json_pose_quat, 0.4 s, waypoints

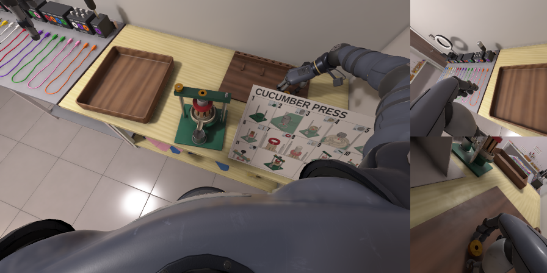R 515 -482 28, 0 0 -100, 22 97 0, 40, tips 14 19 124, 24 74 126, 7 74 125, -10 41 66, -22 40 59. L 552 269 431, 1 0 -100, -97 -26 -1, 96, tips 15 12 123, 21 -106 124, 4 -106 125, -13 -107 122, -28 -104 102. Base. Head -12 66. Camera 108 -13 654, 40 -8 -91, -21 -98 0
{"right": {"position": [0.515, -0.482, 0.028], "rotation": [0.000, 0.112, 0.994, 0.000], "gripper": 0.040, "thumb": [0.014, 0.019, 0.124], "index": [0.024, 0.074, 0.126], "middle": [0.007, 0.074, 0.125], "ring": [-0.010, 0.041, 0.066], "little": [-0.022, 0.040, 0.059]}, "left": {"position": [0.552, 0.269, 0.431], "rotation": [0.001, -0.794, 0.608, -0.002], "gripper": 0.096, "thumb": [0.015, 0.012, 0.123], "index": [0.021, -0.106, 0.124], "middle": [0.004, -0.106, 0.125], "ring": [-0.013, -0.107, 0.122], "little": [-0.028, -0.104, 0.102]}, "base": [0.000, 0.000, 0.000], "head": [-0.210, 1.153]}

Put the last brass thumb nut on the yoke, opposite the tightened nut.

{"right": {"position": [0.515, -0.483, 0.027], "rotation": [0.001, 0.112, 0.994, -0.001], "gripper": 0.031, "thumb": [0.015, 0.023, 0.125], "index": [0.024, 0.068, 0.126], "middle": [0.007, 0.069, 0.125], "ring": [-0.010, 0.041, 0.065], "little": [-0.021, 0.040, 0.059]}}
